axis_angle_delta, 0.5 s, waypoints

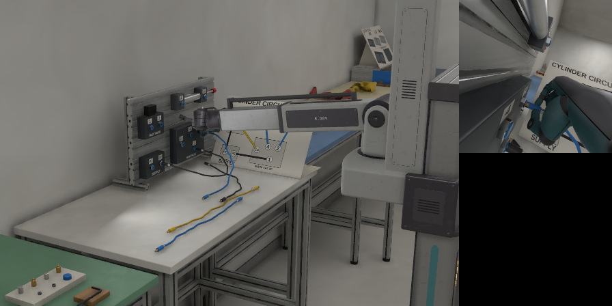R 828 -213 139, 38 -44 -81, -3 -89 46, 0, tips 16 37 104, 19 57 104, 7 33 70, -8 29 65, -17 31 57. Base. Camera -485 2124 809, 44 -86 -27, -89 -46 0

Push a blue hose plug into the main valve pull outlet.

position: 0.6 0.2 0.0; rotation: -0.09 0.88 0.46 0.1; gripper: 0.0; thumb: 0.4 2.1 -1.5; index: 0.5 -2.1 -1.7; middle: 0.0 0.0 0.0; ring: 0.0 0.0 -0.1; little: 0.1 0.0 0.1
base: 0.0 0.0 0.0
